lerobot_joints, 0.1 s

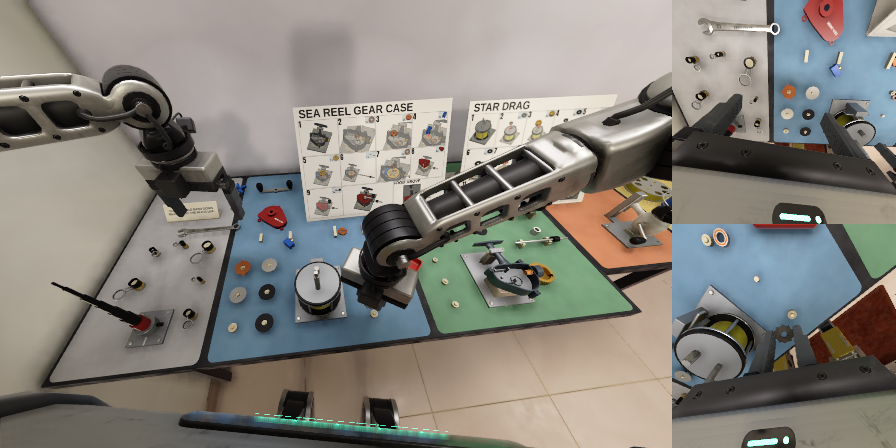R joints 96 20 -119 124 -101 65 -53, 287 -50 877, 0 0 -100, -37 -93 0, 26. L joints 102 63 -105 113 -86 84 -131, 402 276 982, 0 0 -100, 0 -100 0, 110. Torso joints 437. Base. Head 4 50. Camera 117 5 1305, 64 5 -77, 7 -100 0
{"right_j1.pos": 96.2, "right_j2.pos": 19.6, "right_j3.pos": -118.7, "right_j4.pos": 123.9, "right_j5.pos": -100.5, "right_j6.pos": 64.6, "right_j7.pos": -53.4, "right_grip.pos": 23, "left_j1.pos": 102.2, "left_j2.pos": 63.3, "left_j3.pos": -104.8, "left_j4.pos": 113.1, "left_j5.pos": -86.5, "left_j6.pos": 84.3, "left_j7.pos": -131.1, "left_grip.pos": 100, "t1.pos": 437.0, "forward.pos": 0.0, "left.pos": 0.0, "turn_left.pos": 0.0, "pan.pos": 4.0, "tilt.pos": 50.1}

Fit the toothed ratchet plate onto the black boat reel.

{"right_j1.pos": 100.6, "right_j2.pos": 17.2, "right_j3.pos": -112.4, "right_j4.pos": 122.8, "right_j5.pos": -91.8, "right_j6.pos": 68.3, "right_j7.pos": -49.7, "right_grip.pos": 0, "left_j1.pos": 102.1, "left_j2.pos": 63.3, "left_j3.pos": -104.9, "left_j4.pos": 113.1, "left_j5.pos": -86.5, "left_j6.pos": 84.2, "left_j7.pos": -131.0, "left_grip.pos": 100, "t1.pos": 437.8, "forward.pos": -0.2, "left.pos": 0.0, "turn_left.pos": 0.0, "pan.pos": 4.0, "tilt.pos": 50.1}
